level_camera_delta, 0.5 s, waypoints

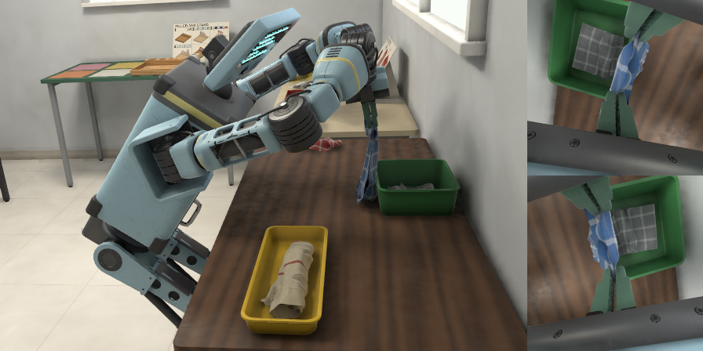R 262 406 1422, 20 97 12, 97 -18 -14, 5. L 276 405 1510, 17 97 -15, -98 19 9, 2. Base. Camera 645, -2 35 93, 100 6 0

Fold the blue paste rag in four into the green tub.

R546509494499502491499 L547510495498499492501
